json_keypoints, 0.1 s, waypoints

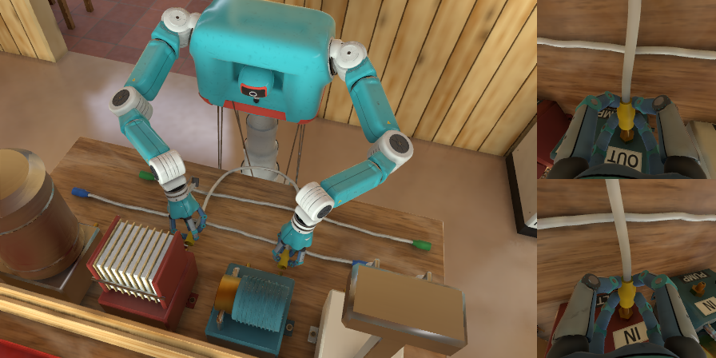R 597 -35 69, 24 30 -92, 67 64 38, 24, tips 0 -15 121, 17 0 122, 0 22 123, -21 0 123. L 593 228 69, 22 -19 -96, -67 68 -29, 24, tips 0 15 122, 17 0 121, 0 -22 123, -21 0 122. Base. Camera 1088 268 1011, -61 -13 -78, -26 96 5
{"right": {"points": [567.8, -71.2, 179.9, 582.0, -49.5, 60.6, 611.4, -21.3, 77.4], "thumb": [0.0, -15.0, 120.9], "index": [17.1, 0.0, 121.5], "middle": [0.0, 22.4, 123.2], "ring": [-20.9, 0.0, 122.7]}, "left": {"points": [566.9, 250.8, 183.4, 578.8, 242.4, 62.3, 608.2, 212.9, 75.1], "thumb": [0.0, 15.2, 121.6], "index": [17.1, 0.0, 121.5], "middle": [0.0, -21.7, 123.1], "ring": [-20.7, 0.0, 122.3]}, "base": [0.0, 0.0, 0.000]}

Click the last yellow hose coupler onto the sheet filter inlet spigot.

{"right": {"points": [576.5, -71.5, 180.5, 595.8, -45.9, 63.9, 616.5, -27.1, 75.4], "thumb": [0.0, 18.8, 88.9], "index": [-27.7, 0.0, 68.4], "middle": [0.0, -26.5, 67.2], "ring": [26.8, 0.0, 67.8]}, "left": {"points": [577.8, 252.4, 183.4, 594.1, 238.5, 64.4, 614.1, 218.4, 73.2], "thumb": [0.0, -19.8, 88.6], "index": [-27.7, 0.0, 69.8], "middle": [0.0, 27.0, 67.2], "ring": [27.1, 0.0, 69.4]}, "base": [0.4, 0.0, 0.000]}
